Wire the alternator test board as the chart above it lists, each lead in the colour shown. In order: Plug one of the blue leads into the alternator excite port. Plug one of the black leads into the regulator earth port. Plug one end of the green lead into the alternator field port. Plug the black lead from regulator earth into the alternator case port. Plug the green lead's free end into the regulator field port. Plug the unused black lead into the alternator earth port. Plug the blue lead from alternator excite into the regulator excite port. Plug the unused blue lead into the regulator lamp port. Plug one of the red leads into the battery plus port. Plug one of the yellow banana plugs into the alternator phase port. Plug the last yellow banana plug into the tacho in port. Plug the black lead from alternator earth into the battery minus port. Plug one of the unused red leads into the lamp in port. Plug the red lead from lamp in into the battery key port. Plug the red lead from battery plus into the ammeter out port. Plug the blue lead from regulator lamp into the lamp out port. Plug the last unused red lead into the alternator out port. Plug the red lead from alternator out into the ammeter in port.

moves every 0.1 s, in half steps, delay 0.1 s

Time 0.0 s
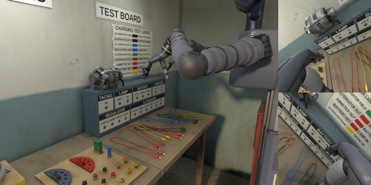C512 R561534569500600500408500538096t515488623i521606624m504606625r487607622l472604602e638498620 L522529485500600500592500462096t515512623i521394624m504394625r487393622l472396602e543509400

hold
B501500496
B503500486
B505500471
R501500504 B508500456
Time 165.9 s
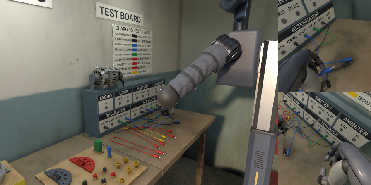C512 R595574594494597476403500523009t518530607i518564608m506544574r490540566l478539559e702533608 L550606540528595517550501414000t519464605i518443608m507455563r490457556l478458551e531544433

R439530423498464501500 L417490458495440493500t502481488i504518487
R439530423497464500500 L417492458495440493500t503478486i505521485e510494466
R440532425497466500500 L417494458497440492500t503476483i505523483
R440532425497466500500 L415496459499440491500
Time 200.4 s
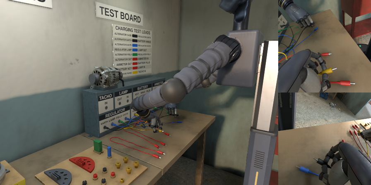C512 R563607557518598506487509401000t518537605i518557608m507545563r490543556l478541551e631553596 L526609493530594483460496408000t518465606i522443608m507455562r490457556l478458551e532531415

R482460510507564493500 L466470500496450501500
R482462510507564493500 L466472500496450501500
R480460509504564492500 L466474500497450500500
R481460511503564491500 L466476500496450498500
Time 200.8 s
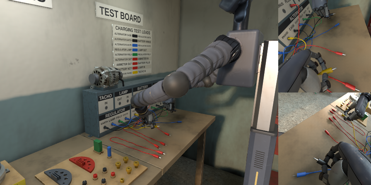C512 R560599559525597501444515419000t518537605i518557608m507545563r490543556l478541551e635552599 L519603493534594492497493400000t518465606i522443608m507455562r490457556l478458551e534524408

R481462511503564491500 L464476501496448498500
R480462509503564491500 L462478502497448500500
R480462509500564490500 L462480502497450500500
R478462510500564490500 L461480500498450497500
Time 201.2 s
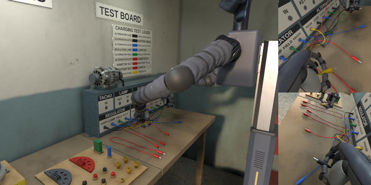C512 R556590561530595490414522453000t518537605i518557608m507545563r490543556l478541551e636552600 L512598494536593504534490406000t518465606i522443608m507455562r490457556l478458551e534519404

R478464510500564490500 L461482500498450497500
R476464512499564491500 L462482502498450497500
R476466512496564491500 L462484502498448497500
R476466514494564492500e482496495 L462484502498448497500
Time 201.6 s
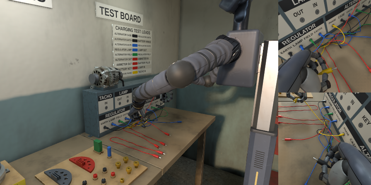C512 R551582563528593475404528497000t518537605i518557608m507545563r490543556l478541551e634552598 L503594494535593515565488425000t518465606i522443608m507455562r490457556l478458551e535515402

R475466513494564492500 L461484503499448496500
R473470514494564492500 L462486505499448496500
R472472512493564493500 L462488505499450496500
R470474513493564493500 L462488505499450496500
